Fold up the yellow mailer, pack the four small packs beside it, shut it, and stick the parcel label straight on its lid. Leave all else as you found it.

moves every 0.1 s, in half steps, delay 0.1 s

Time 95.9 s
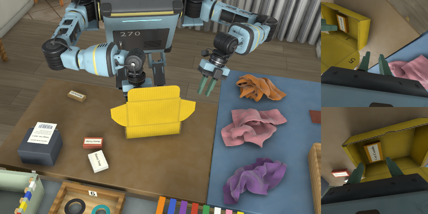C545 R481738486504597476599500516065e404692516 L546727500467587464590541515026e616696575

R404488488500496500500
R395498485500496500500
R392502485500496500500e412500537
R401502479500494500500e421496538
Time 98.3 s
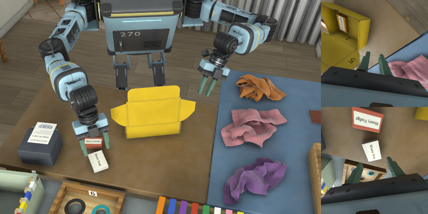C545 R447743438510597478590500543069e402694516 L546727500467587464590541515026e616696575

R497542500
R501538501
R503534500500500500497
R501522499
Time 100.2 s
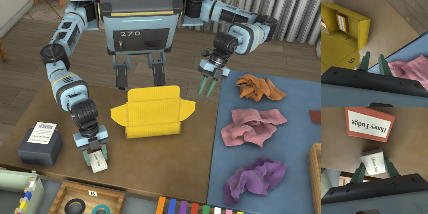C545 R446757438510597479590500543053e402700517 L545727500467587464590541515026e616695575

R492418526500502500500
R482434547500506500500e438470515
R476452571500510500500e417474526
R473466591500512500500
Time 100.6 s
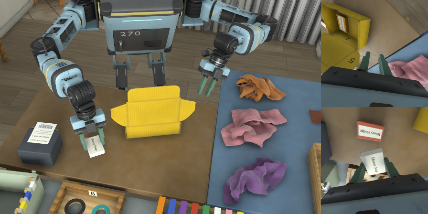C545 R443741445510597478592500540053e394694518 L545727500467587464590541515026e616695575

R479476602501514501500
R489480603503516500500
R503486600503516500500
R520490594503516500500
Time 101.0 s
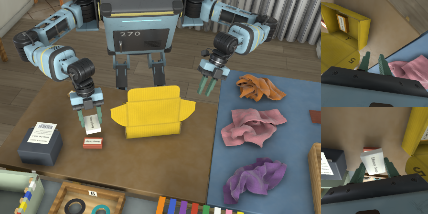C545 R440736464507597476595500531053e376691525 L545727500467587464590541515026e616696575

R545494577503512500500e506492497
R569496555503510500500e532490481
R590496534e560494466
R604498522500504500500e580496460
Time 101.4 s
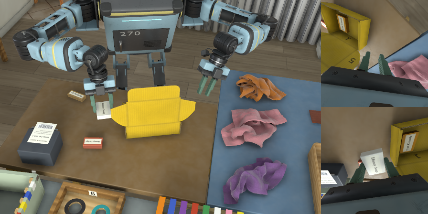C545 R451733482505597476598500521053e376690525 L545727500467587464590541515026e616695575

R609498516500504500500e593496462
R608498515e596494467
R605498515501502499500e594496474
R606496514501504499500e596496481
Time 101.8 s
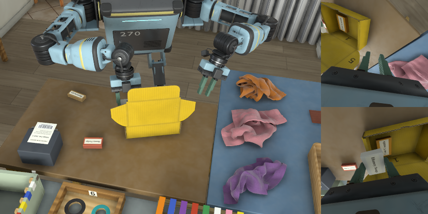C545 R475733485504597476598500519053e396689517 L545727500467587464590541515026e616696575

R605500512500504500500e602494487
R599508512
R578530508500502500500
R551556502
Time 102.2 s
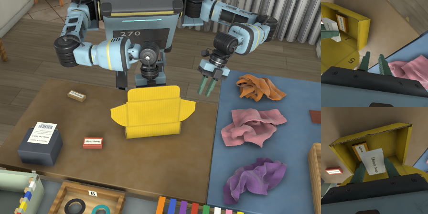C545 R497734488503597476599500516053e418688515 L546727500467587464590541515026e616695575

R524578498
R507586498
R500574500e497534503
R500554500499500499500
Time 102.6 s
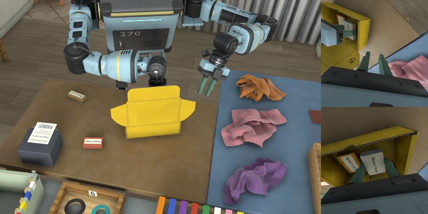C545 R502751488503597477599501516053e425697515 L545727500467587464590541515026e616695575

R500530500
hold
R500502500
hold
R500502500500500500509
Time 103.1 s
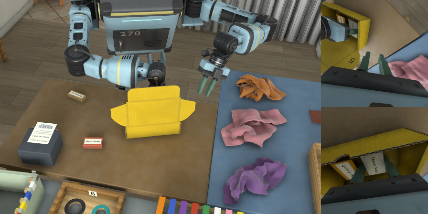C545 R502756488504597476599500516053e424700516 L545727500467587464590541515026e616695575

hold
R500500500
R500474500
R500444500
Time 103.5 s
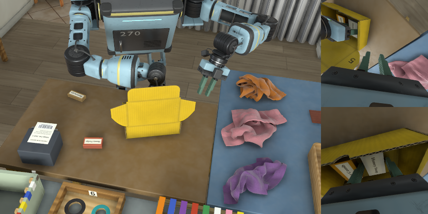C545 R502757488503597476599500516062e424700516 L545727500467587464590541515026e616695575

R497420503
R493410507e493448496
R472424503500496500500
R443450498500492500500
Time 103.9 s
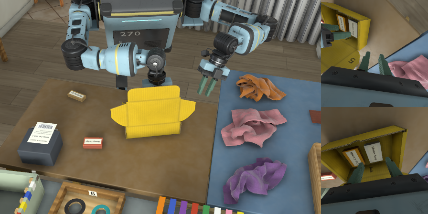C545 R501741489504597476599500516062e423692515 L545727500467587464590541515026e616696575

R416476492500488500500
R401492485500486500495
R395500485500486500500e396502516
R395500485500486500500e397500523
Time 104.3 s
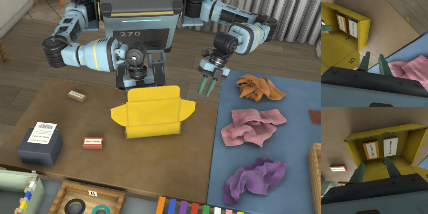C545 R482734487506597476597500525057e406690515 L545727500467587464590541515026e616696575

R394500484500486500500e399502530
R394502484501486501500e404504536
R398500482501484501500
R406500479500480500500
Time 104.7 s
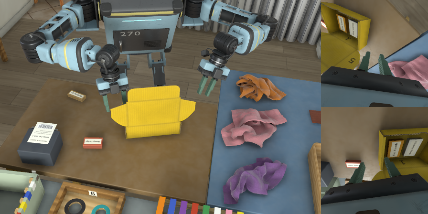C545 R458734483509597478593500536057e384690521 L545727500467587464590541515026e616695575

R419502469499472501500
R437504459499464501500
R457506447500452500500
R473506438500442500500
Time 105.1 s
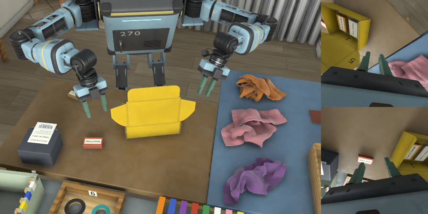C545 R443734477513597480585500553057e371692528 L545727500467587464590541515026e616695575

R486508437497438500500e522502485
R495510442497434500500e528498483
R498512456497434500500
R499516469497436500500
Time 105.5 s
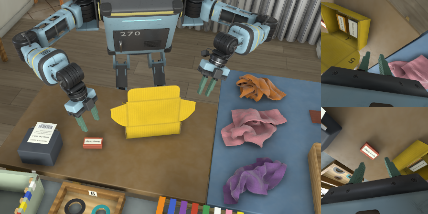C545 R439737463522597490546499589057e375692526 L545727500467587464590541515026e616695575

R502516480497436500500
R506520491497438500500
R504514499499458501500
R500504500499484501500
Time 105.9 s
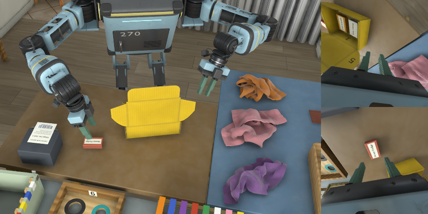C545 R440741459524597500502499600057e382695523 L545727500467587464590541515026e616696575

hold
R500500500
R500502500
R497526500500498500500
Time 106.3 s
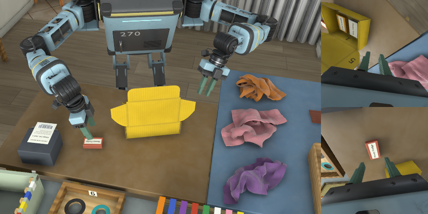C545 R440741459524597500499500600057e383695522 L545727500467587464590541515026e616696575

R493554502500496500500
R493560502e496520504
R497546500
R500536500
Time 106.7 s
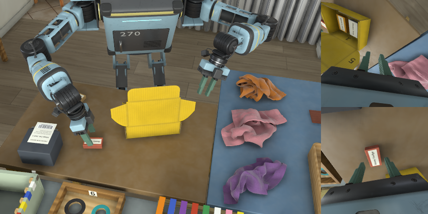C545 R439751460524597501497500600057e382699523 L545727500467587464590541515026e616696575

R501536501500500500497
R500526500
R499512499500500500497
hold
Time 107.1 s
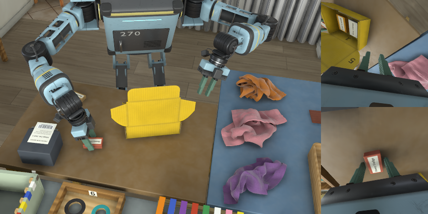C545 R439757460524597501497500600051e383702523 L545727500467587464590541515026e616695575

R500500500500500500497
hold
R500500500500500500497
hold
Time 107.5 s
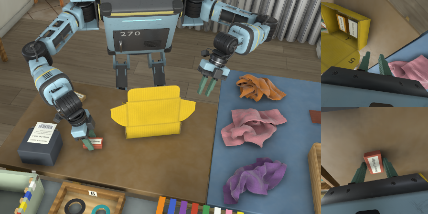C545 R439757460524597501497500600048e383702523 L545727500467587464590541515026e616695575

R500500500500500500497
hold
R500500500500500500497
hold
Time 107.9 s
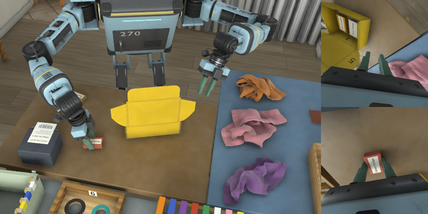C545 R439757460524597501497500600042e383702523 L545727500467587464590541515026e616695575

R500500500500500500497
hold
R500498500500500500497
R500470500500502500500
R500432500500504500500
R500420500500516500500
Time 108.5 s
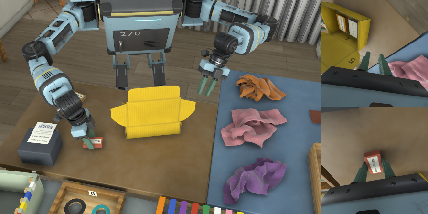C545 R439757460524597501497500600040e382701523 L545727500467587464590541515026e616695575

R499432501500530500500
R497450503500546500500e480470506
R499464507501558499500
R500474523503564500500
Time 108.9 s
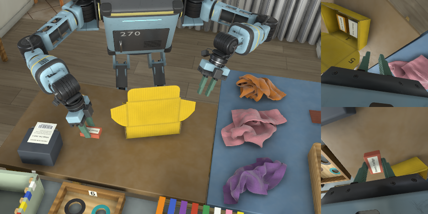C545 R438740460523597495519501598040e379694524 L545727500467587464590541515026e616696575

R504480540503568500500
R507486556501568499500
R511490572501568499500
R524490570503562500500
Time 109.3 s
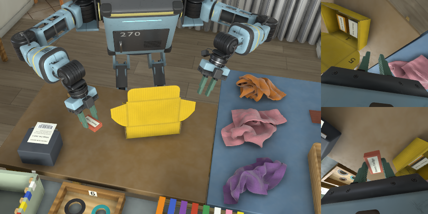C545 R439736468519597484564500577040e372692528 L545727500467587464590541515026e616696575

R541492559503554500500
R566496544503544500500e536486477
R584496531503536500500
R597494521501530501500
